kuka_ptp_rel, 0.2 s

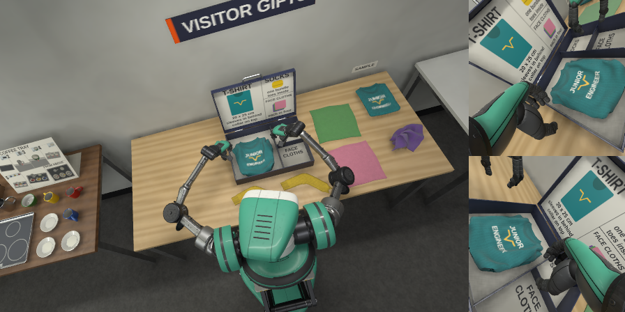R joints 75 43 -36 99 68 -88 5, 593 -178 962, -1 1 -100, 83 56 0, 45, tips 15 17 124, 21 77 126, 4 77 125, -13 76 121, -28 78 109. L joints 100 47 -70 99 80 -71 16, 592 118 965, 1 0 -100, -82 58 -1, 45, tips 15 -17 124, 21 -77 125, 4 -77 125, -12 -76 121, -28 -78 109. Torso joints 158. Base. Camera -155 25 2270, 48 4 -87, -21 -97 -16

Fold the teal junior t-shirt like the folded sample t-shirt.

R: PTP_REL {A1 0.74, A2 -2.14, A3 -1.41, A4 -2.12, A5 -1.98, A6 0.78, A7 0.70}
R: GRIP(38.3)
R: SET_index({index_x 0.0, index_y -1.1, index_z 0.0})
R: SET_middle({middle_x 0.0, middle_y -1.0, middle_z 0.0})
L: PTP_REL {A1 -0.19, A2 -2.13, A3 -0.58, A4 -2.30, A5 -1.44, A6 0.51, A7 0.69}
L: GRIP(39.2)
L: SET_thumb({thumb_x 0.0, thumb_y -1.1, thumb_z 0.0})
L: SET_ring({ring_x 0.0, ring_y -1.1, ring_z 0.0})
L: SET_little({little_x 0.0, little_y -1.1, little_z 0.0})
